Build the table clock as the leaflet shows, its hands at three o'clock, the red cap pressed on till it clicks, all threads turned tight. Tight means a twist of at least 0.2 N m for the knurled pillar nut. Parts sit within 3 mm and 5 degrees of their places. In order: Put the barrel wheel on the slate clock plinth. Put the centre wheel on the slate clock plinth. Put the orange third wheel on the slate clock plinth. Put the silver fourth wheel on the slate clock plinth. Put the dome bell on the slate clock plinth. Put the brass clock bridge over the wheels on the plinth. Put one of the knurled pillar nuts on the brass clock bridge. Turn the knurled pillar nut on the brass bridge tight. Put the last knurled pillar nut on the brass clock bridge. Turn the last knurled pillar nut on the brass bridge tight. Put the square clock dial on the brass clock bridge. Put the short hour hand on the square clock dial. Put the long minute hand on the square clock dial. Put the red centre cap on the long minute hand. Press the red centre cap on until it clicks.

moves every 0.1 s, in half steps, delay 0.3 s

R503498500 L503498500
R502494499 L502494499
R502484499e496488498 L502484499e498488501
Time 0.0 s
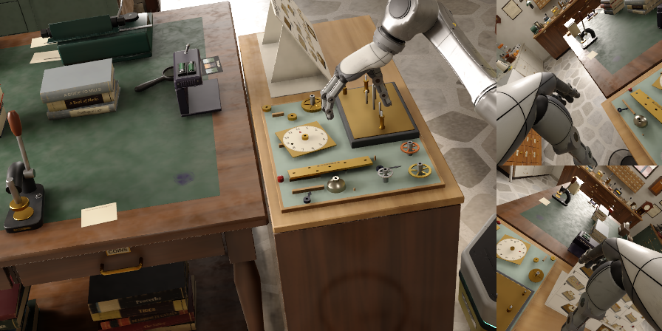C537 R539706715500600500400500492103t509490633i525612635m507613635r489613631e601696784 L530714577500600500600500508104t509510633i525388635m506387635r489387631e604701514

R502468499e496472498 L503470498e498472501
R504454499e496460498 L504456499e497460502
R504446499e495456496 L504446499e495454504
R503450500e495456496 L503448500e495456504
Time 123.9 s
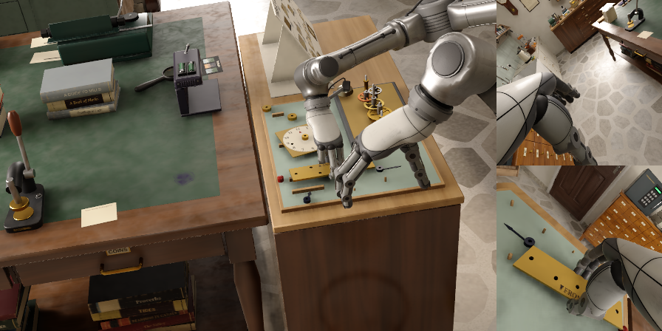C537 R516784616496600497519498402043t514522634i525581636m506581635r488547560e591716667 L528683472500600500600500510104t509510633i525388635m506387635r489387631e605670410

R500486497502500496500t500518496
R500484497502498496500t500518496
R502484499502498496500t500518496
R502486499502500496500t500518496
R504490499t500518496
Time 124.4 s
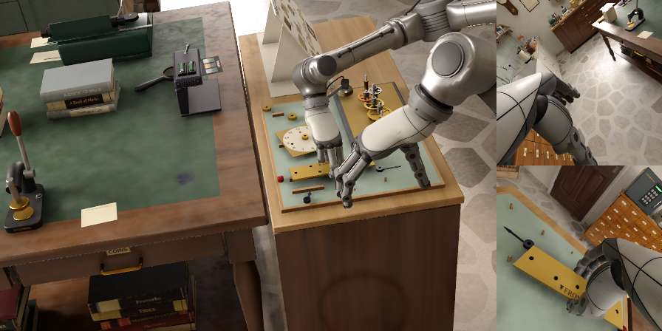C537 R516782616499600498519499402043t514522634i525581636m506581635r488547560e589714666 L528683472500600500600500510104t509510633i525388635m506387635r489387631e605670410

Rt500518496
Rt500518496
Rt500518496i500490498
R502494499t500518496
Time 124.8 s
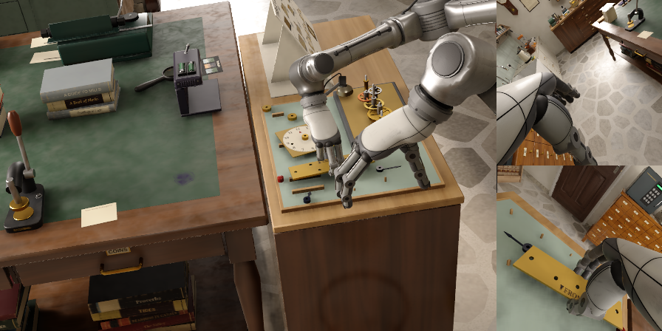C537 R516780616501600499519499402043t514522634i525581636m506581635r488547560e589714666 L528683472500600500600500510104t509510633i525388635m506387635r489387631e605670410

R502486499500502500500t500518496
R504476502500504500500t500518496e496486505
R510470513500514500500t500518496e511482522
R517470523500524500500t500519496e528484534
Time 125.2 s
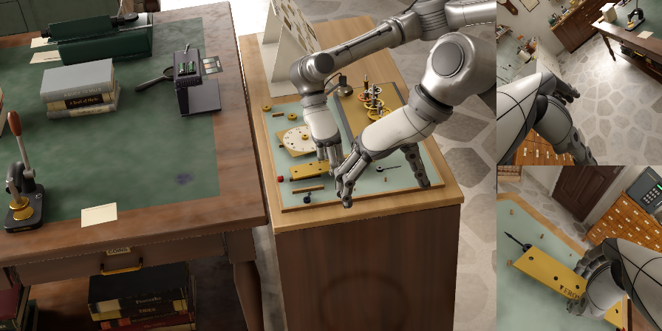C537 R516780616501600499519499402043t514521634i526580635m506581635r488547560e589713666 L528683472500600500600500510104t509510633i525388635m506387635r489387631e605670410

R524472532499530498500t500519496m500491498e538484541
R527474540499534498500t500519496e546480545
R527478543500536500500t500519496e549478546
R525480541498534501500t500519496e548478542
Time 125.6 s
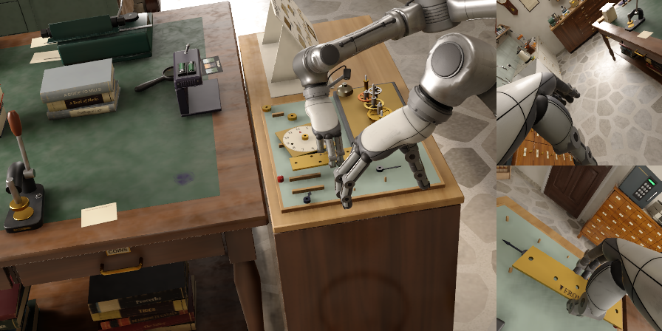C537 R518775619501600500506499400043t514521634i526580635m506581635r488547560e595709674 L528683472500600500600500510104t509510633i525388635m506387635r489387631e605670410

R528480541498534501500t500519496e549478539
R528480541500534500500t500519496e550470538
R528480541500534500500t500519496
R528480541500534500500t500519496
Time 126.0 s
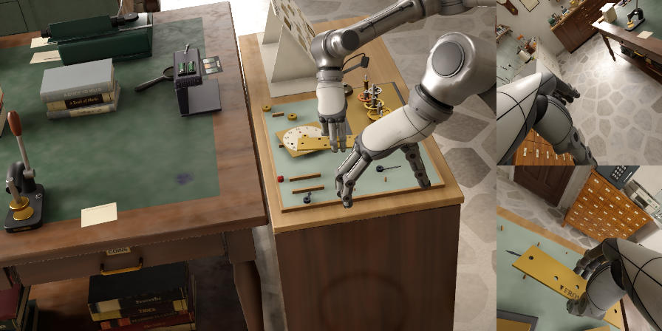C537 R523771629501600499479499402042t514521634i526580635m507581636r488547560e607703684 L529683472500600500600500510104t509510633i525388635m506387635r489387631e605670410

R528480541500536500500t500518496
R528482541500536500500t500519496
R528482541500534500500t500519496
R527480540500534500500t500519496
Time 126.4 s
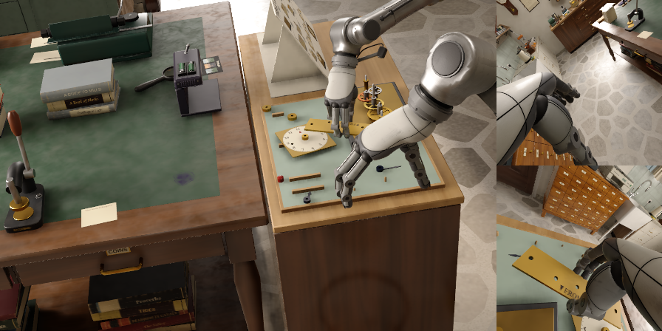C537 R529767639501600499454499411043t514521634i526580635m507581636r488547560e619694692 L529683472500600500600500510104t509510633i525388635m506387635r489387631e604670410

R527480540500534500500t500518496
R528482541500534500500t500519496
R528482541500534500500t500519496
R528480541500534500500t500519496
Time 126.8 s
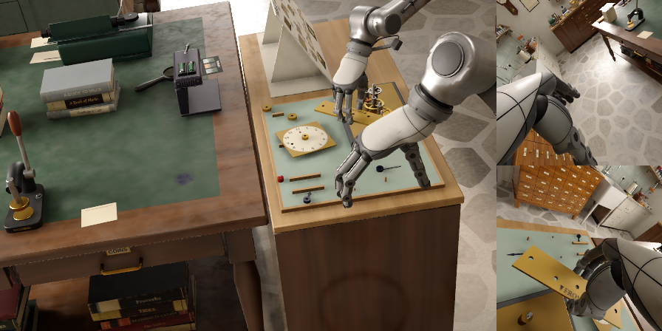C537 R534764648501600498431499427042t514521634i526580635m507581636r488547560e629683696 L529683472500600500600500510104t509510633i525388635m506387635r489387631e604670410

R528480541500534500500t500518496
R528480541500534500500t500518496
R527482540500534500500t500519496
R528484541501536502500t500519496
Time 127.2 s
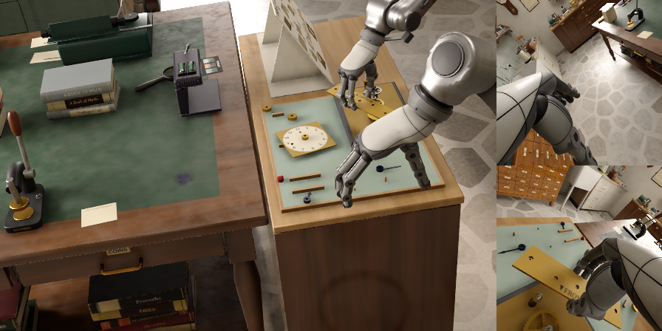C537 R540761658501600498415499448042t514521634i526580635m507581636r488547560e637671698 L529683472500600500600500510104t509510633i525388635m506387635r489387631e604670410

R528486541500536500500t500518496
R529488539500534500500t500518496
R524496529500528500500t500519496
R519504519500520500500t500519496
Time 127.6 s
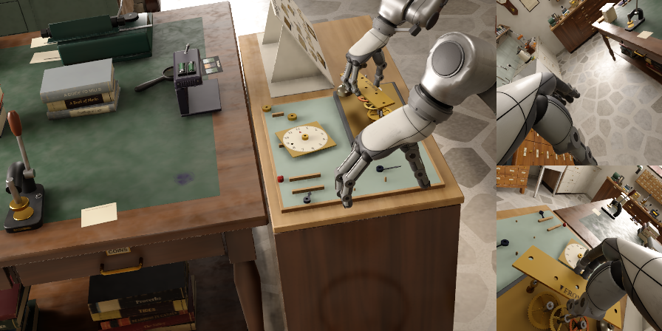C537 R546758667500600498404499472042t514521634i526580635m507581636r488547560e643660697 L528683472500600500600500510104t509510633i525388635m506387635r489387631e604670410

R512502509500512500500t500519496
Rt500518496
R506494498t500518496
Rt500519496
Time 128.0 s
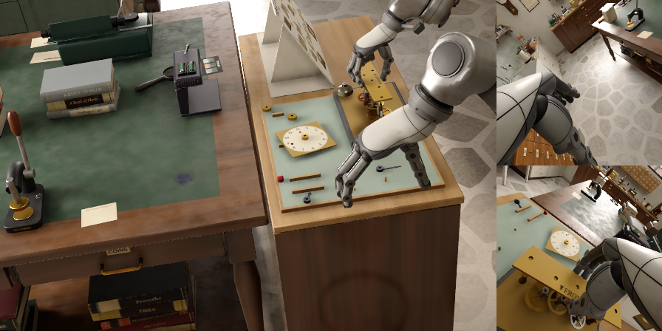C537 R549759674500600498400500491042t514521634i526580635m507581636r488547560e644657696 L529683472500600500600500510104t509510633i525388635m506387635r489387631e604670410

R506494498501500502500t500519496i498491498
R506498498505502504500t500519496
R505502496508504504500t500518496
R505506496t500518496
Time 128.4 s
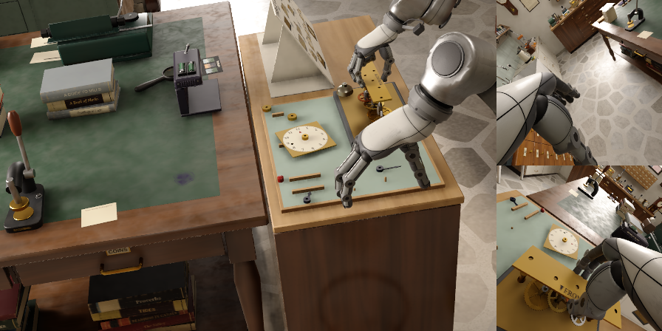C537 R549759674499600498400499492042t514521634i526580635m507581636r488547560e644657696 L529683472500600500600500510104t509510633i525388635m506387635r489387631e604670410

R503508498t500518496
R504512499501500502500t500518496
R504518499t500519496
R504518499t500519496
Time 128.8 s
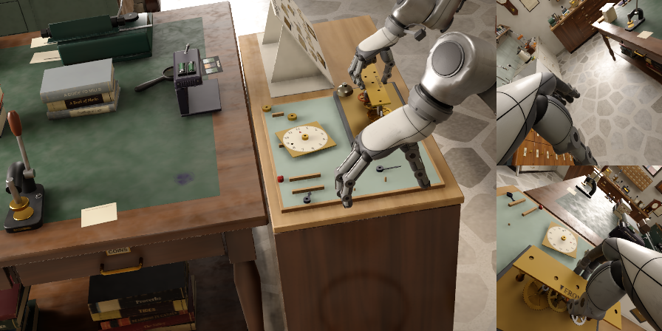C537 R549761673498600501400498493043t514521634i525580635m507580635r488547560e645662697 L529683472500600500600500510104t509510633i525388635m506387635r489387631e604670410

R502516499t500519496
R504512499t500519496
R504510499t500519496
R503508498t500519496m500491497
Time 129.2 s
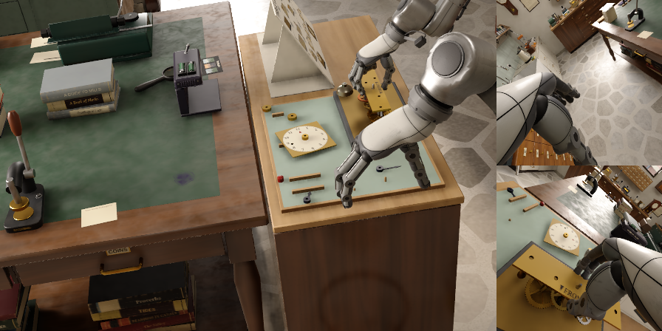C537 R549766673497600502400498493043t514521634i525580635m507580635r488547560e646669699 L528683472500600500600500510104t509510633i525388635m506387635r489387631e604670410

R503508498t500519496
R503510500t500519496
R502508499t500519496
R503502498t500519496
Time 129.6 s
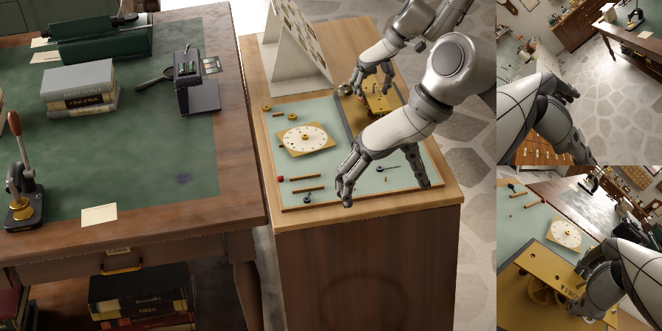C537 R549769673497600502400498494043t514521634i525580635m507580635r488547560e647673699 L529683472500600500600500510104t509510633i525388635m506387635r489387631e604670410

Rt500519496
Rt500519496
Rt500519496
R504500499t500514497i500494499m499493498
Rt500505500i500498500m500498500
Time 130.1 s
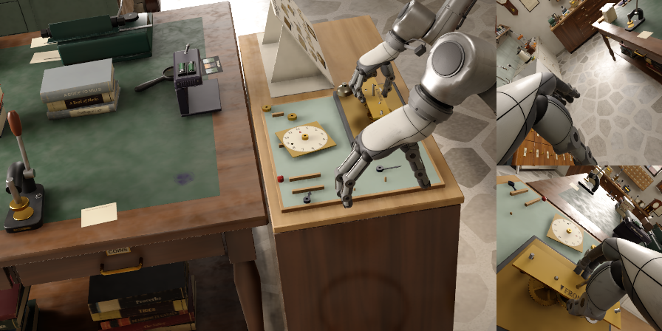C537 R549771673497600502400497493043t514521634i525580635m507580635r488547560e647675699 L529683472500600500600500510104t509510633i525388635m506387635r489387631e604670410

Rt500499500i500501500m501500500
Rm500501500
Rt500499500
Rt500499500i500501500m500501500
Rt500497500i500503500m500503500
Rt499494500i500507500m500507500r500499503
R502496499m500506500r501497507
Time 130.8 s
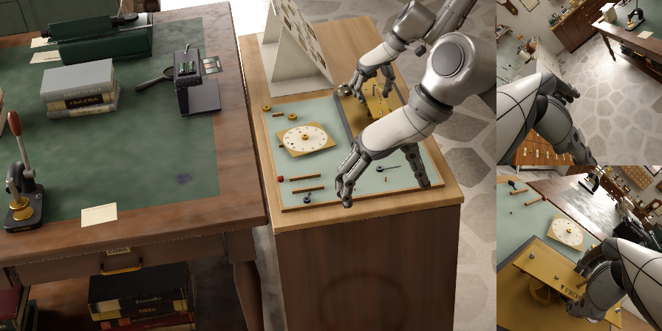C537 R549771674497600502400497493047t513519634i526582635m507583635r488547560e647675699 L529683472500600500600500510104t509510633i525388635m506387635r489387631e604670411

Rm500503500r501497507
Ri500501500r500498507
hold
Rr500500503
